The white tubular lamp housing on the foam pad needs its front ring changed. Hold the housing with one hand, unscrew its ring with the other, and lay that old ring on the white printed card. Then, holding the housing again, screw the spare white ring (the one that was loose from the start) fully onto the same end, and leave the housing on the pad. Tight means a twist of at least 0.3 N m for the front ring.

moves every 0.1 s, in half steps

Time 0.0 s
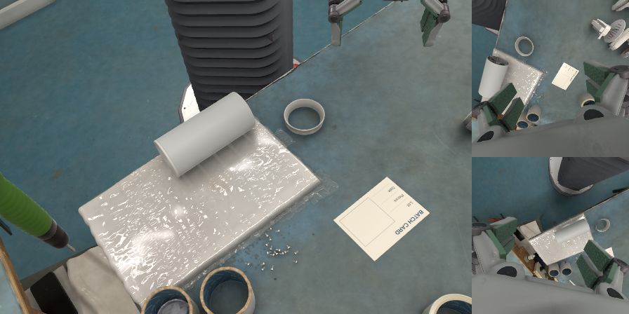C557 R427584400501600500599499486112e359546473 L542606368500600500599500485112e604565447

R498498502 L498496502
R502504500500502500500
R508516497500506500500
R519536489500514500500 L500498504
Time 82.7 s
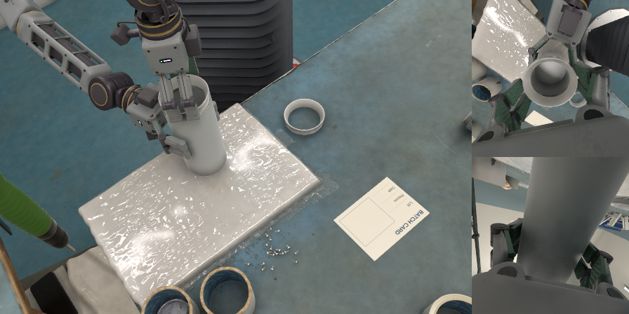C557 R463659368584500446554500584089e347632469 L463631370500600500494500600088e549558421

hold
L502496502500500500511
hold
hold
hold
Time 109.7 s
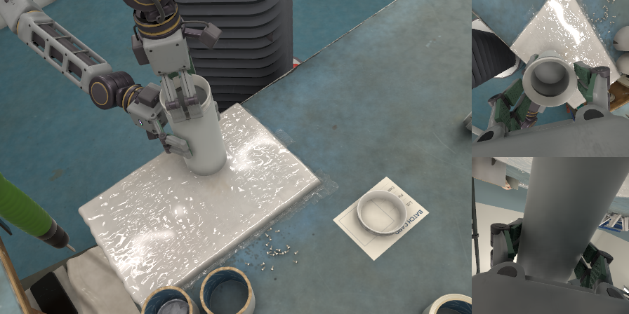C557 R463659368584501445555501584089e347632469 L463630370501600499510499400088e554580413

L504500502502584500500
L504500502502584500500
L504500502502586500500e496510498
L504500502502586500500
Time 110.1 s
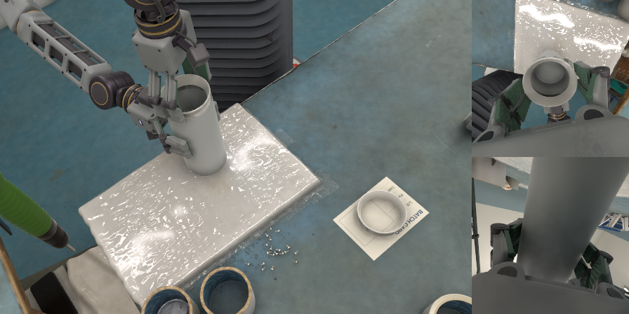C557 R463659368584501445555500584089e347632469 L463630370500600499451499413088e554581413

L504500502502584500500
L504500502500584500500e498508498
L504500502500586500500
L504500502500586498500
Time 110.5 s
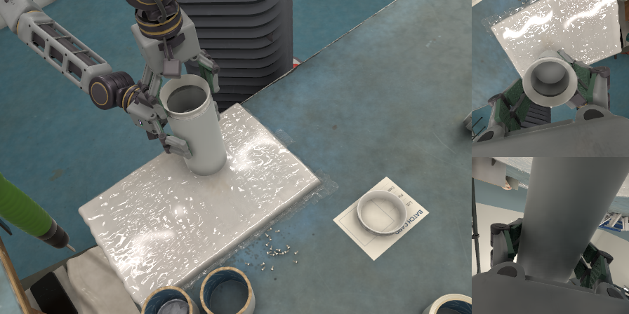C557 R463659368584500445555500584089e347632469 L463630370499600499410499457088e555583413

L504500502500584498500
L504500502500584500500e496508498
L504500502500584500500
L502500502500584498500
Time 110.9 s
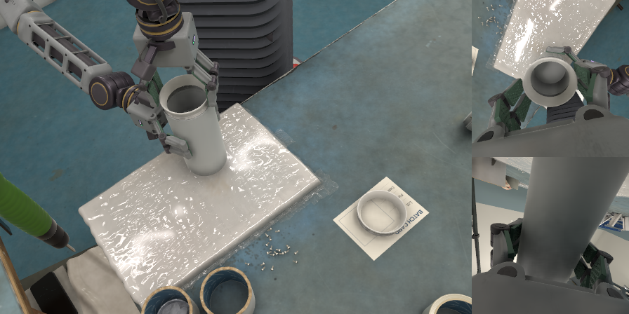C557 R463659368584500445555500584089e347632469 L463630370499600499400499509088e555584413

L502500500500586498500
L502500500500586500500e492506497
L504500502500582500500
L502500502500556500500
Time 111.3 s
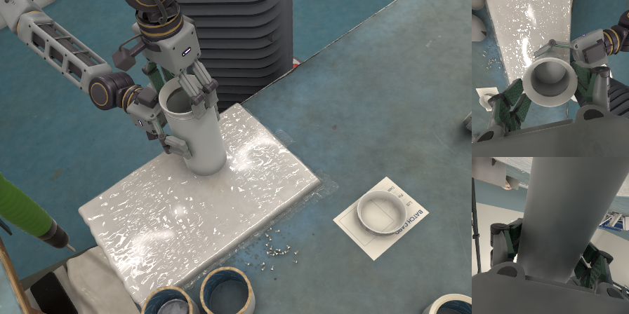C557 R463659368584500445555500584089e347632469 L463630370499600500429499570088e555586412

L502500502500526498500
hold
L502498502500500500500
L502500502500498500511
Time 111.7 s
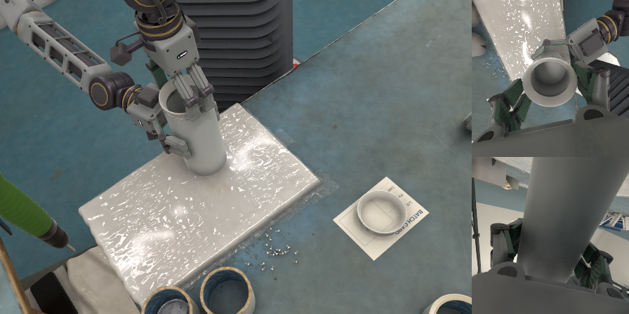C557 R463659368584500445555500584089e347633469 L463630370499600500438500578088e555586412

hold
L502498502
hold
L502496502500498500500
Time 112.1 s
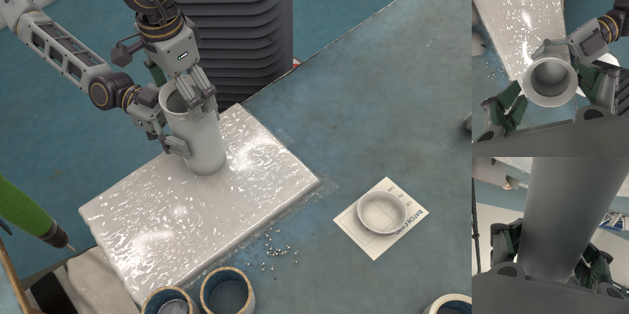C557 R463659368584500445555500584089e347632469 L463631370499600500437500578100e555586412

L502496502500472500500e496484502
L502496502500440500500
L502494502498420500500
L502498504500416500500e498490502
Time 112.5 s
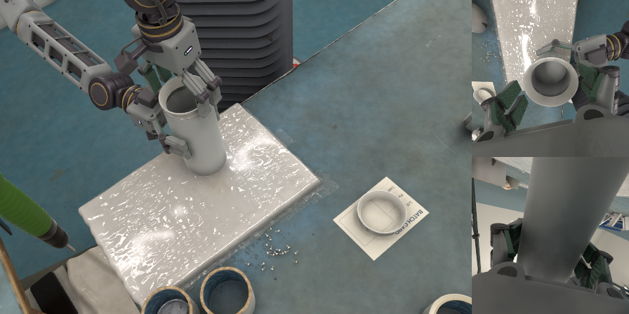C557 R463659368584500445555500584089e347632469 L463631370500600500414500551100e555584413

L502498502500414500500
L502496502500414500500
L500496502500414500500
L500496502500416500500e494490502
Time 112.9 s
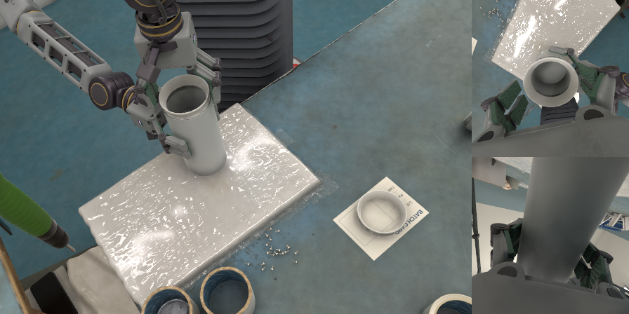C557 R463659368584500445555500584089e347632469 L463631370499600500400499491100e555582413

L502496502500416500500
L502496502500414500500
L502498502500414498500
L502498502500416498500e492490501
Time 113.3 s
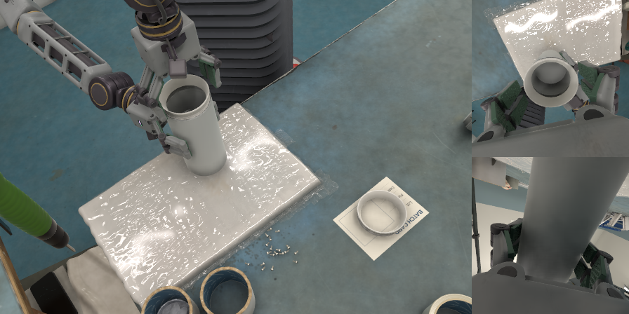C557 R463659368584500445555500584089e347632469 L463631370500600500424500435100e554580413

L502496502500416500500
L502494502500414500500
L502496502500414500500
L502498502498416500500e494490502
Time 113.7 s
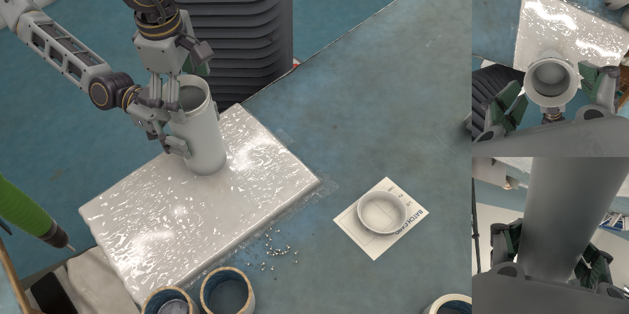C557 R463659368584500445555500584089e347632469 L463630370500600500475500403100e554579414

L502498502498416500500
L502496504500414500500
L502496504502414500500e494492502
L502498502500416500500
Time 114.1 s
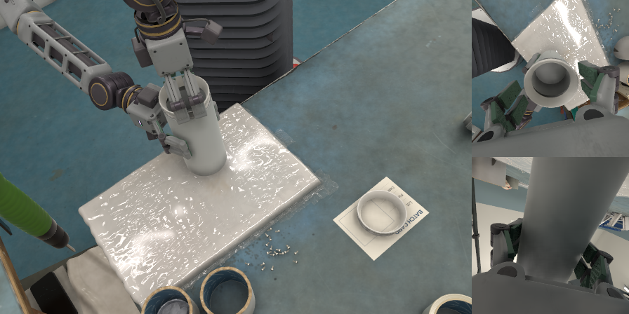C557 R463659368584500445555500584089e347632469 L463631370500600500536500407100e554576414

L502496502500416500500
L502496502500414500500e492492501
L502496502500414500500
L502496502500416500500
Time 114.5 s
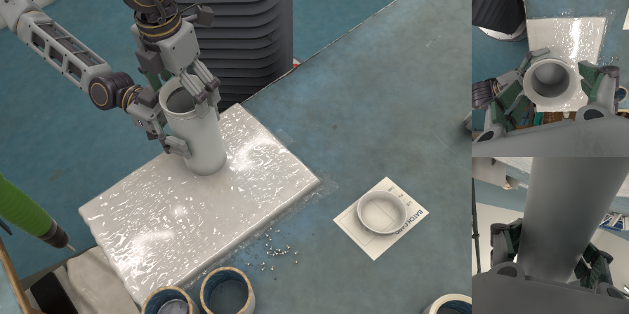C557 R463659368584500445555500584089e347632469 L463631370500600500579500438100e554574415

L502496502500416500500e492490501
L502496502500414500500
L502496502500414500500
L502498502500416500500e490490501
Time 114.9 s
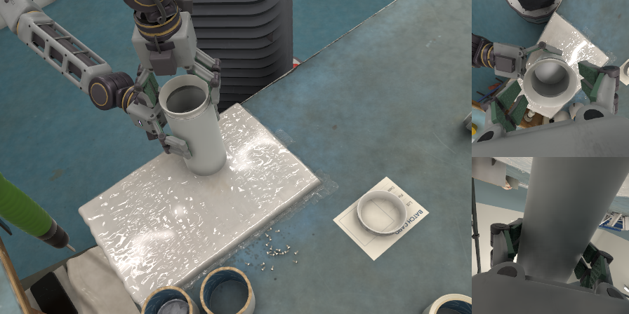C557 R463659368584500445555500584089e347632469 L463630370500600500600500503100e553571416

L502498502500416500500
L500496502500414500500
L502496502500414500500e490486503
L502496502500416500500
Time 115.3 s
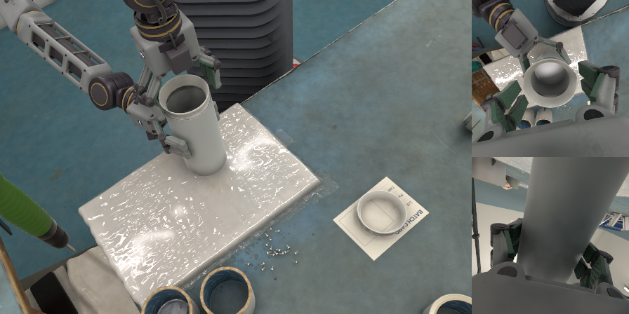C557 R463659368584500445555500584089e347632469 L463631370500600501580500560100e553568417

L502494502500416500500
L502498504500414500500e490488503
L502496502500414500500e481464513
L502496502500414500500e472446522
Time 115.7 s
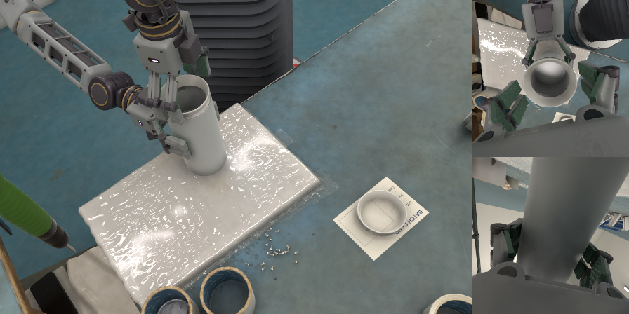C557 R463659368584500445555500584089e347632469 L463631370500600501530499595100e551563419

L502494500500414500500e472450522
L502496502500432500500
L502496502498464500500
L502498502
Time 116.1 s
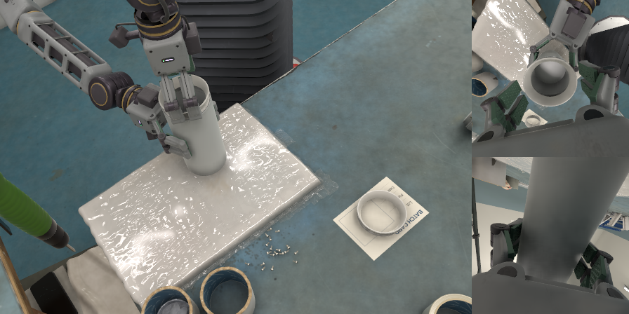C557 R463659368584500445555500584089e347632469 L463630370500600500484500599100e548556422

L502496502500500500500
L502496502500502500480
hold
hold
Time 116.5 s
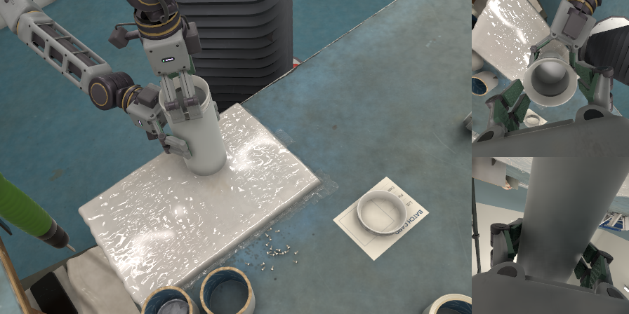C557 R463659368584500445555500584089e347632469 L463630370500600500484500599089e548555422

hold
hold
hold
L502498502500518500500
L502498502500552500500
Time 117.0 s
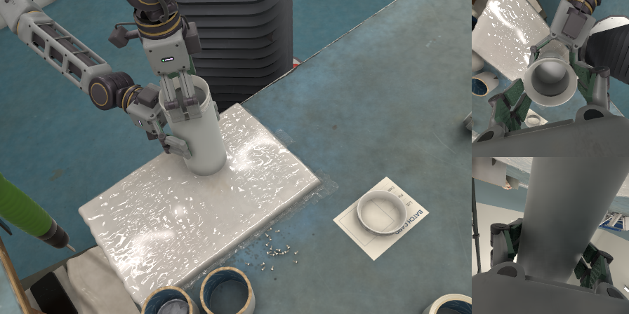C557 R463659368584500445555500584089e347632469 L463630370500600500488500599088e548556422

L502498504502580500500e512546477
L502498504502588500500e518556475
L502500502502588502500
L502498502502588502500
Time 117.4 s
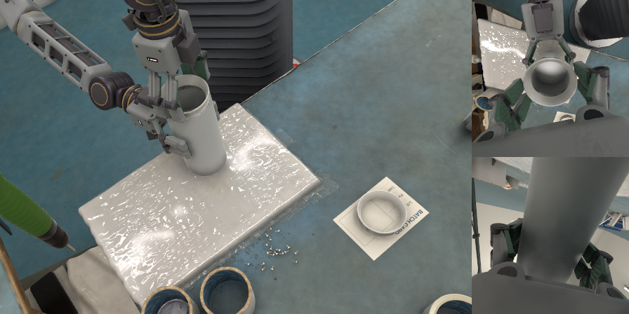C557 R463659368584500445555500584089e347632469 L463630370500600500546500589088e551564418

L502498502500590500500e499522490
L502498504500590500500
L502498504500588500500e498516494
L502500504500588500500
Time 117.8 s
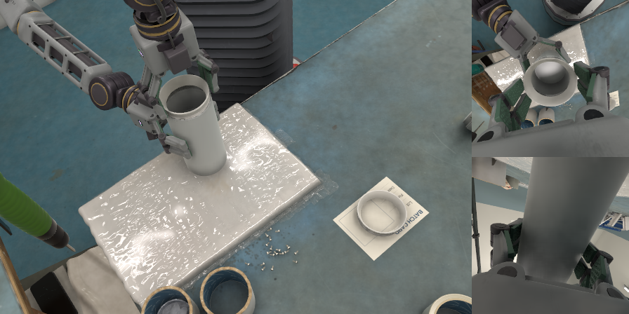C557 R463659368584500445555500584089e347632469 L463630370500600500590500544088e552568417

L502498502500588500500
L502498502500590500500e496516494
L502500502500588500500
L502498504500588500500
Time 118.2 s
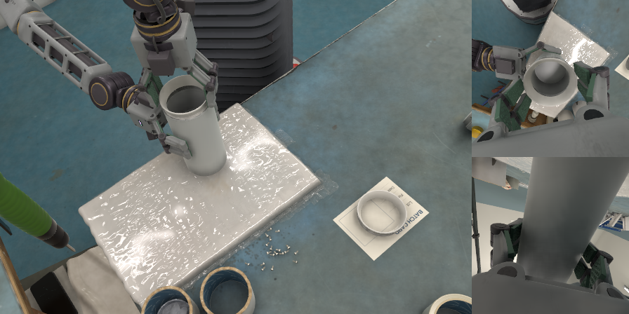C557 R463659368584500445555500584089e347632469 L463630370500600500598500481088e553571416

L502498504500586500500e496516494
L502500502500584500500
L502498502500584500500
L502500502500584500500e496514496
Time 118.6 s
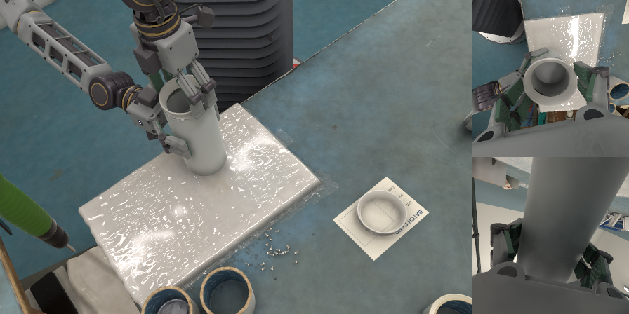C557 R463659368584500445555500584089e347632469 L463630370501600500569499428088e553574415

L502500502500586500500
L502500504500586500500
L502500502500584500500e498514496
L502500502500584500500
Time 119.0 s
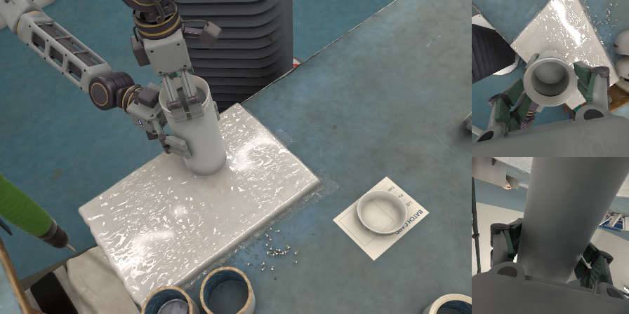C557 R463659368584500445555500584089e347633469 L463630370500600499515499401088e554576414

L502500502500584500500
L502500504500586500500e498512496
L502500504500586500500
L502500502500584500500
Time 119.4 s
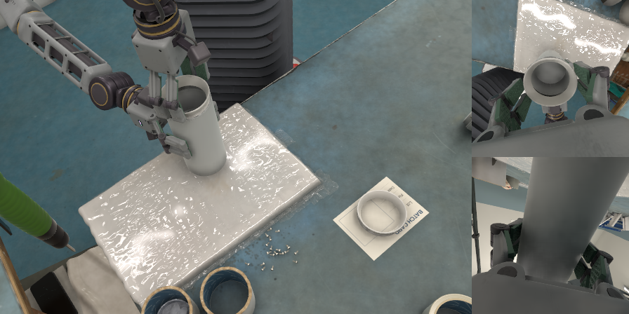C557 R463659368584500445555501584089e347632469 L463630370500600499455499410088e554578414

L502500502502584500500e498514498
L502500502502584500500
L502500504500586500500
L502500504500584500500e494512496
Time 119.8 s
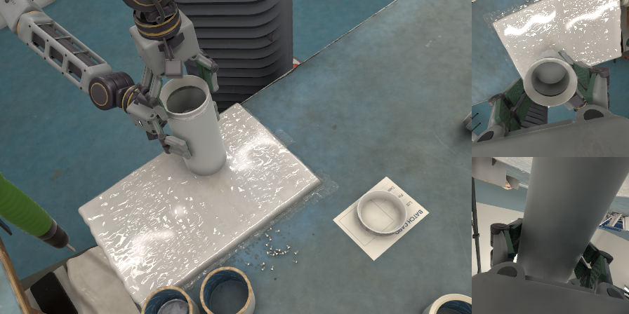C557 R463659368584500445555500584089e347632469 L463630370500600499412500452088e554580413

L502500502500584500500
L502500502500584500500e496508498
L502500502500586500500
L502500504500586500500
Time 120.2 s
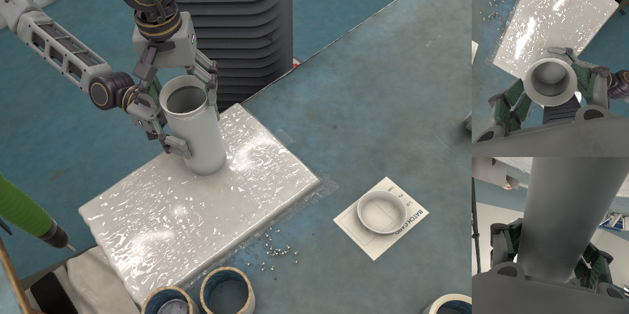C557 R463659368584500445555500584089e347632469 L463630370500600499401500511088e554582413

L502500504502584500500e494510498
L500500502502584500500
L500500502500584500500
L502500504500562502500
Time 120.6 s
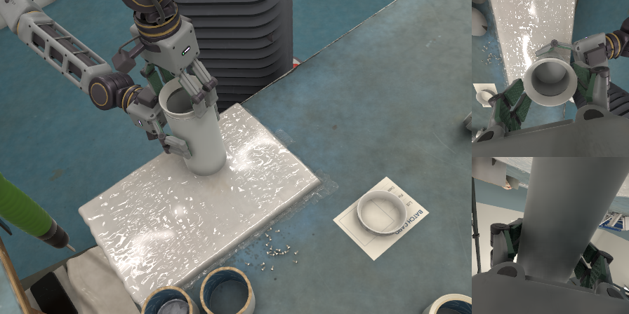C557 R463659368584500445555500584089e347633469 L463630370500600500425500566088e554583413

L502500504
hold
hold
L500500502502500500511
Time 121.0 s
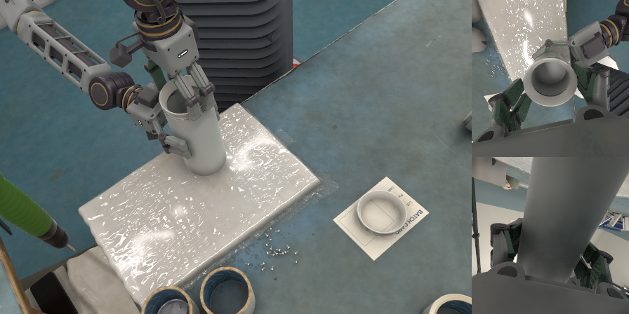C557 R463659368584500445555500584089e347633469 L463630370500600499433500574088e554584413

hold
hold
hold
L502494504500490502500e498486502
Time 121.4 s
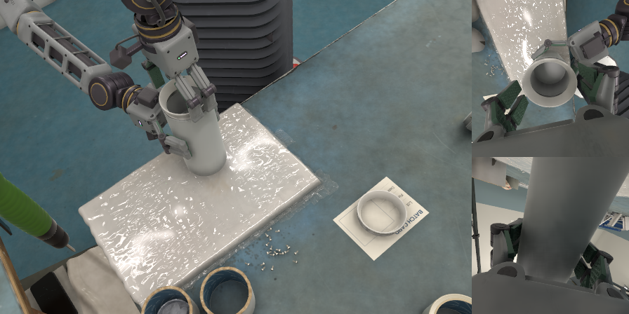C557 R463659368584500445555500584089e347632469 L463631370500600500433500575099e554584412

L502496504498460500500
L504496502498430500500e496482502
L502498502500416500500
L502496500500416500500
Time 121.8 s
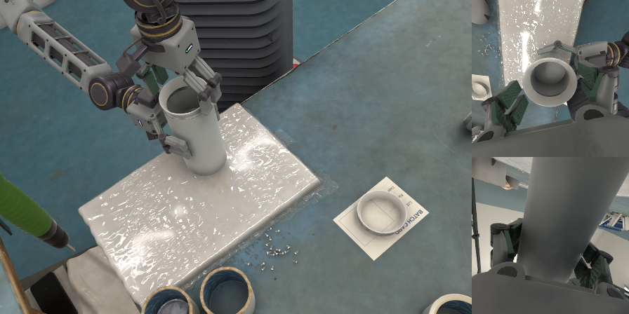C557 R463659368584500445555500584089e347632469 L463631370500600500412500548099e555581413

L502498502500416500500e496492502
L502498502500416500500
L502496502500416500500
L502496502500416500500e492496499
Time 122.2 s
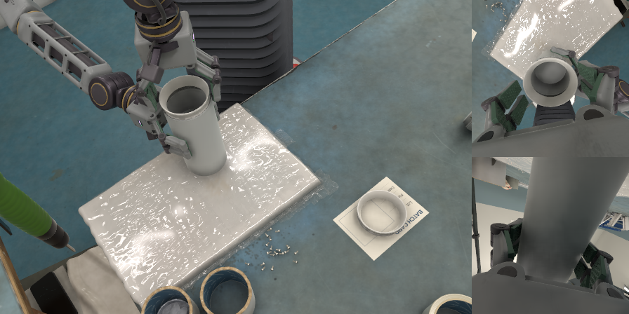C557 R463659368584500445555500584089e347632469 L463631370500600500402500482099e554579414

L502496502500414500500
L502496502500414500500e492490501
L502498502500416500500
L502496502500416500500
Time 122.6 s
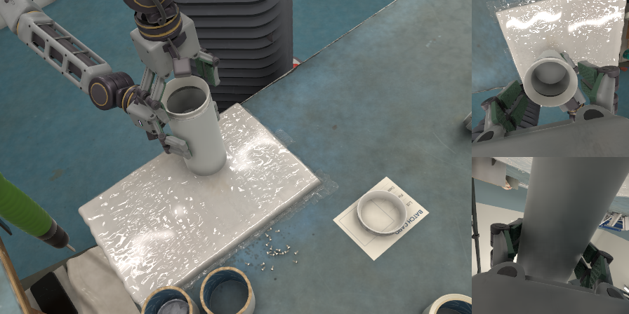C557 R463659368584500445555500584089e347632469 L463631370500600500425500434099e554577414

L502498502500416498500e492490501
L502498502500416498500
L502496502500416500500
L502498502500416500500e494492502
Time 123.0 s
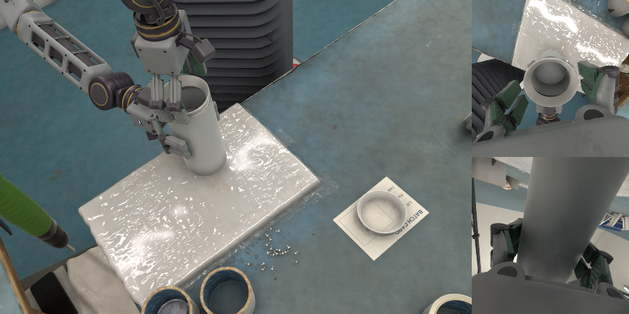C557 R463659368584500445555500584089e347632469 L463631370501600500477500403099e554575415

L502496502500416500500
L502496502498416500500
L502498502500414500500e494490504
L502498502500414500500
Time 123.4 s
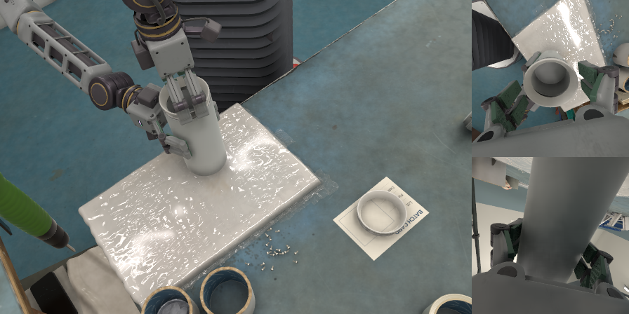C557 R463659368584500445555500584089e347632469 L463631370500600500537499407099e553572415

L502496502500414500500
L502496502500412500500e492490501
L502496502500412500500
L502496502500412500500
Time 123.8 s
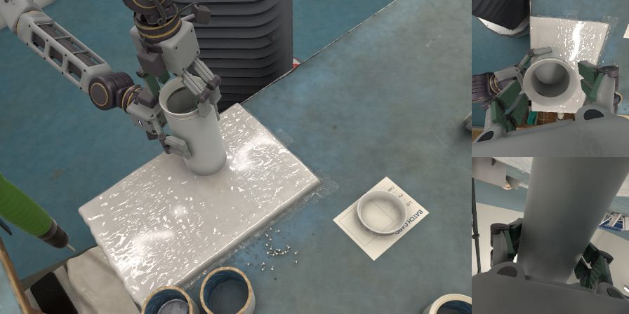C557 R463659368584500445555500584089e347632469 L463631370500600500589500454099e553569416

L502498504500412500500e490488503
L502496502500412500500
L502496502500412498500
L502498502500412500500e490488503
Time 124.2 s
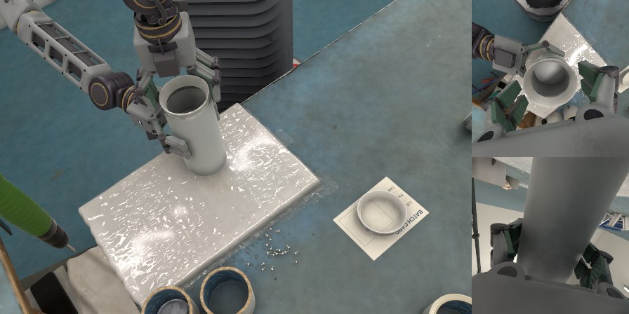C557 R463659368584500445555500584089e347632469 L463631370500600501599499515099e552567417

L502498502500412500500
L502496502500410500500
L502498502500410500500e490486505
L502496502498412500500
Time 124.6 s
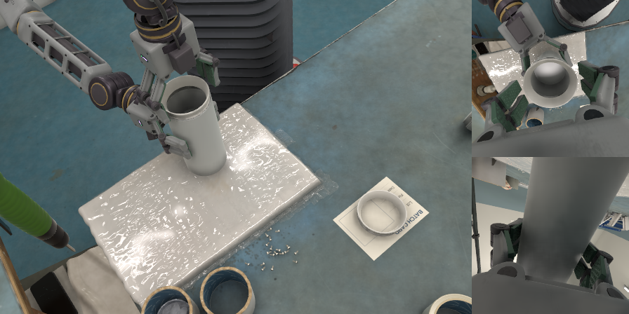C557 R463659368584500445555500584089e347632469 L463631370500600501570499572099e551563419

L502496502500412500500
L502496502500412500500e488486505
L502498502500412500500
L502496502500412500500e481472513
